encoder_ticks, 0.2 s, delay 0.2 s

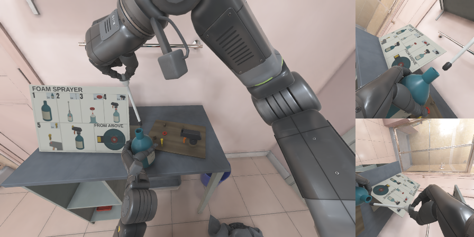R joints 115 14 -55 96 80 -81 -26, 482 73 384, 69 7 -72, -11 99 -1, 0, tips 15 36 124, 16 57 125, 7 45 63, -10 43 56, -22 42 51. L joints 11 -3 -36 129 -54 -65 119, 502 68 103, 89 -43 -18, -43 -90 -1, 73, tips 16 4 125, 22 -83 125, 5 -84 126, -12 -87 122, -27 -88 109. Torso joints 173. Base. Head -9 29. Camera 172 -15 485, 77 -13 -63, -15 -99 3
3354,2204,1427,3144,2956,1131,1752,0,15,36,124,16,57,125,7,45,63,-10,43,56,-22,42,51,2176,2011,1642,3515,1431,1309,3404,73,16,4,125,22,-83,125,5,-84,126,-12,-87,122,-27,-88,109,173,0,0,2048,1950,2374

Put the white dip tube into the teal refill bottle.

3355,2194,1421,3164,2945,1130,1783,0,17,45,121,17,48,123,7,45,63,-10,44,56,-21,42,51,2174,2015,1645,3513,1437,1310,3405,58,12,-33,126,20,-61,121,4,-72,124,-13,-83,122,-26,-85,110,173,0,0,2048,1949,2374
